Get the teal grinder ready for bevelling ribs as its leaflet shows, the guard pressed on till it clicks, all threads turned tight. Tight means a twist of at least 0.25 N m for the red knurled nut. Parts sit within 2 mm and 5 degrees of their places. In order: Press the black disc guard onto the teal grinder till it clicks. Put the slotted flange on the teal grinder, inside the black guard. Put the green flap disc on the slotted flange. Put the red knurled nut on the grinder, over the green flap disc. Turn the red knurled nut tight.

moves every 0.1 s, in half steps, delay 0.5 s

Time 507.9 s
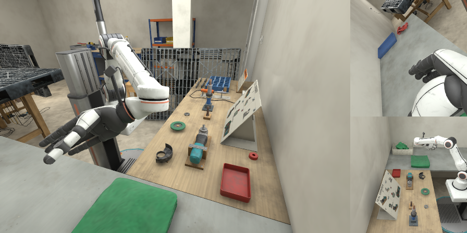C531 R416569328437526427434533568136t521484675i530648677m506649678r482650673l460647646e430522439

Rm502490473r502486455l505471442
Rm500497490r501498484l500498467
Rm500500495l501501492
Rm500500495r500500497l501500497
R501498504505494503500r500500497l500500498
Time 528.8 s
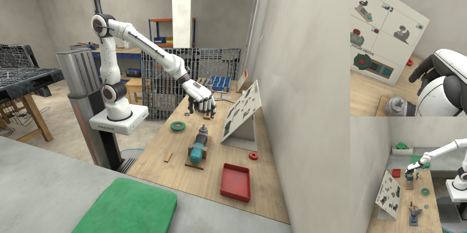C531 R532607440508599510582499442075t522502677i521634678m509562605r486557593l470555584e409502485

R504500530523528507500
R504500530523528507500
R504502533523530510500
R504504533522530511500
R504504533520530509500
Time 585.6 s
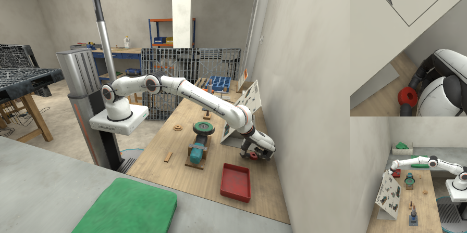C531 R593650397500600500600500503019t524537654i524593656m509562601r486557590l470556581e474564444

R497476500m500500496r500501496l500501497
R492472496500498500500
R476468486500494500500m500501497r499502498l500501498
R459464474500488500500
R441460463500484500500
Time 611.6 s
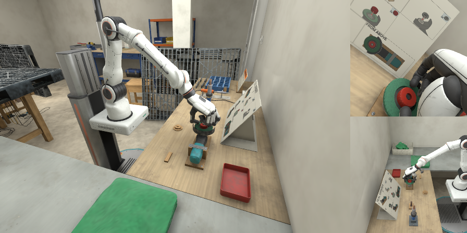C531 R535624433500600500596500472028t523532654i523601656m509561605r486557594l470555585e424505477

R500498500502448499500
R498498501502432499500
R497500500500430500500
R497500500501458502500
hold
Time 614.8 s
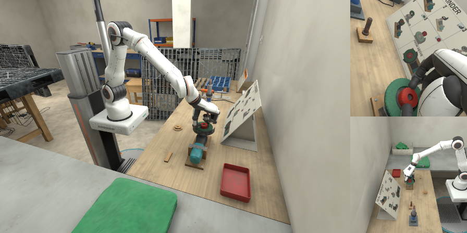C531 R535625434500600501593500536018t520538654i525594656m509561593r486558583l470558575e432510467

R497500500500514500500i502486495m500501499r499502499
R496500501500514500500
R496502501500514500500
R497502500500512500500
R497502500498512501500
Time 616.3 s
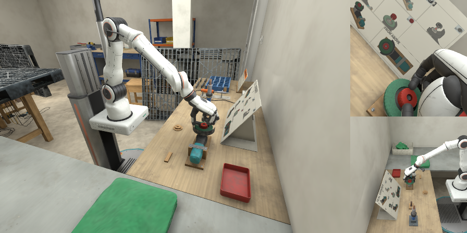C531 R535625433500600500599500490018t520539654i525593656m509564589r485561580l469559572e425506475

R498498501t507515495i502487495
R498494501t503506498i501495498
R498490501t500499500i500501500
R498486501
R497478500t499498500i500502500
R499472498t499495500i499505500m500499503r500499502l500499502
R499462498t499491506i498510504m500498509r500496505l500498505
R498456501t496488514i497514514m500497511r500497509l500498504
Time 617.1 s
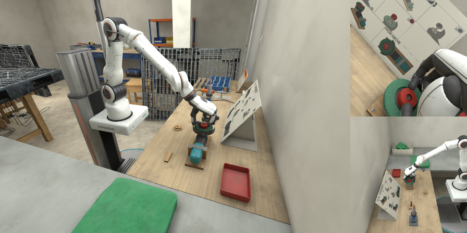C531 R535624433500600500600500492018t522539654i525593657m509564589r485561580l469559572e425506474

R491458502499498493500t499487519i498512519m500499510l501498507
R485462504500496484500t503483515i499516514m500500507r500500504l501500505
R475454507498496478500t502487507i500512506r500500503l501501504
R468444511496498473500r500500503l501500502
R460440514493500472500t500497500m500500501r500500503l500500502
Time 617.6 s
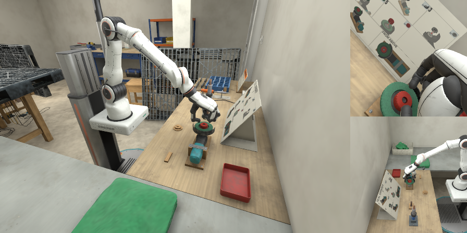C531 R535617433500600500600500491029t521531658i523602660m509562596r486558584l469557576e421504477

R454442517490500472500r500500503l500499502
R452448521489502473500
R452456521487504474500l501499501
R458470518486502480500
R467484514490502488500
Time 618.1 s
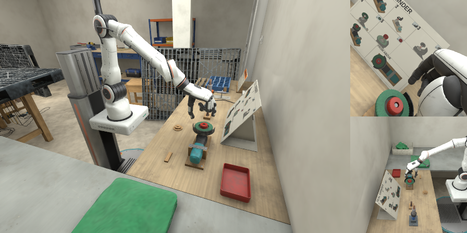C531 R531604435519598497598481494058t521512677i521622678m509562605r486557591l469557583e405501486

R478494508494502492500
R487500506496502495500
R494502502
hold
hold
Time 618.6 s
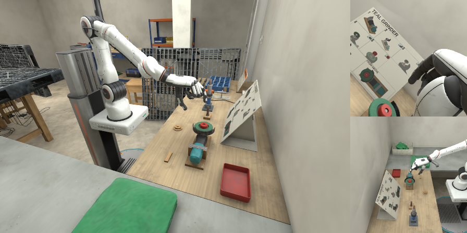C531 R520591440542590484590457496060t522510676i521622678m509562605r486557594l470555585e385503499

hold
hold
R502498499
hold
hold
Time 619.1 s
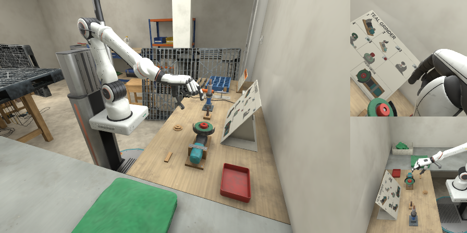C531 R518591441543588482589455496060t522510676i521622678m509562605r486557594l470555585e383504501

hold
hold
hold
hold
hold
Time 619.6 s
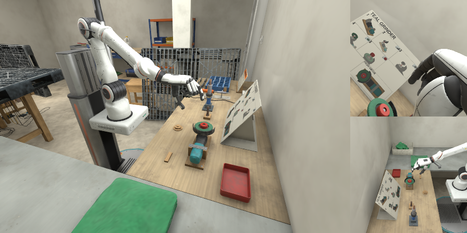C531 R518591441543588482589456496060t522510676i521622678m509562605r486557594l470555585e383504500

hold
hold
hold
hold
hold
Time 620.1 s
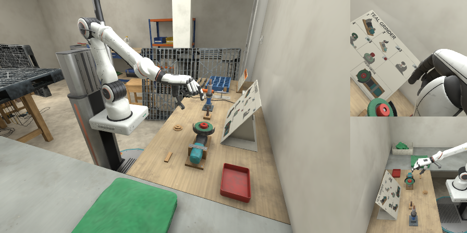C531 R518591441543588482589455496060t522510676i521622678m509562605r486557594l470555585e383504500

hold
hold
hold
hold
hold
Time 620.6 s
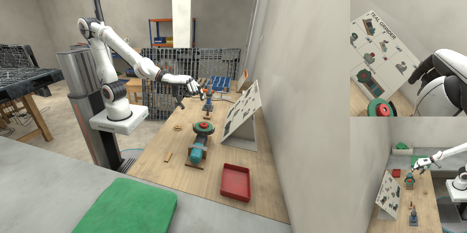C531 R518591441543588482589455496060t522510676i521622678m509562605r486557594l470555585e383504500

done
